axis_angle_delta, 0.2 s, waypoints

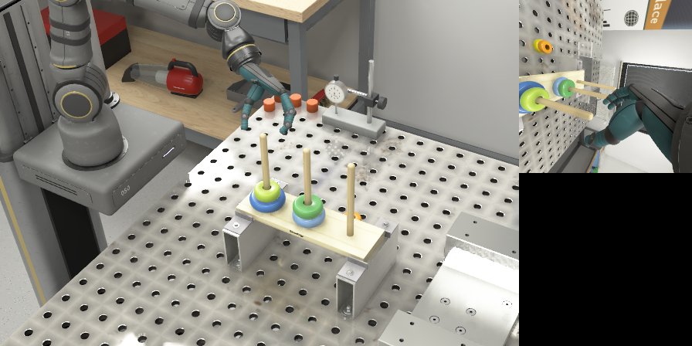R 516 17 305, 20 -68 -71, 96 28 0, 62, tips 13 2 105, 18 77 106, 3 76 105. Base. Camera 1154 -917 1114, -45 63 -63, 84 53 -6

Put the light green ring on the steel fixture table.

position: -0.2 -0.1 -0.6; rotation: -0.01 0.83 -0.56 0.3; thumb: 0.0 0.0 0.0; index: 0.0 0.0 0.0; middle: 0.0 0.0 0.0
base: 0.0 0.0 0.0
